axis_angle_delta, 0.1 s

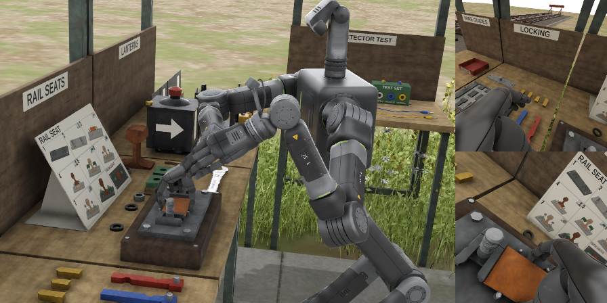R 466 126 90, -1 2 -100, 97 -26 -1, 65, tips 15 4 124, 24 85 125, 6 85 125, -10 43 56, -22 41 51. L 418 403 320, 32 -56 -77, -87 -50 0, 96, tips 15 12 123, 21 -106 124, 4 -106 125, -13 -107 122, -28 -104 102. Base. Camera 574 1760 794, -14 -94 -31, -99 13 6

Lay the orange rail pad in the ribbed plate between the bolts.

right position: 0.0 0.0 -0.3; rotation: 0.10 0.99 0.04 0.2; gripper: 6.7; thumb: 0.0 -0.1 0.0; index: 0.0 0.1 0.0; middle: 0.0 0.1 0.0; ring: 0.0 0.0 0.0; little: 0.0 0.0 0.0
left position: 0.0 0.0 0.0
